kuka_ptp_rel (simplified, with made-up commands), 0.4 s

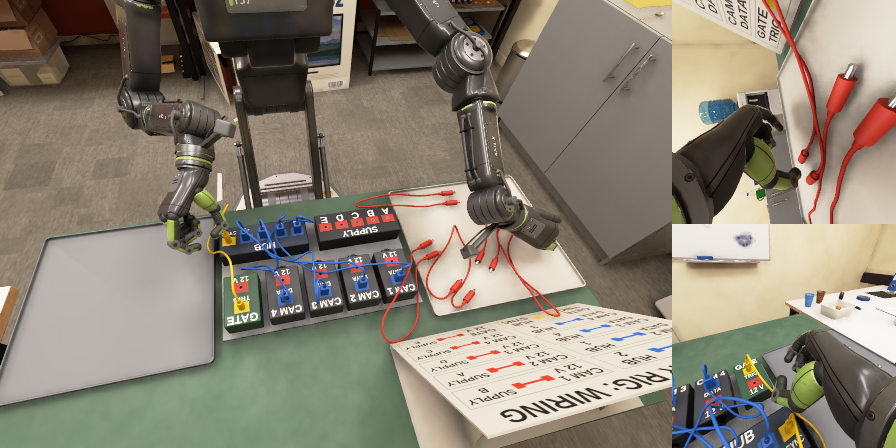R joints 12 20 -29 117 -21 -75 91, 526 -167 128, 57 28 -77, 65 -73 21, 12, tips 17 28 106, 17 66 108, 6 44 74, -10 40 66, -21 39 60. L joints 62 31 -84 37 21 -79 49, 552 525 35, -48 59 -65, -77 -63 0, 44, tips 15 -6 120, 15 -87 121, 6 -43 75, -10 -40 66, -21 -39 60. Torso joints 433. Base. Camera 847 -27 625, -54 16 -82, 21 98 5

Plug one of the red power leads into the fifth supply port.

R: GRIP(12.4)
L: PTP_REL {A1 -1.84, A2 1.68, A3 -0.09, A4 5.69, A5 -0.81, A6 -3.42, A7 2.80}
L: GRIP(44.5)
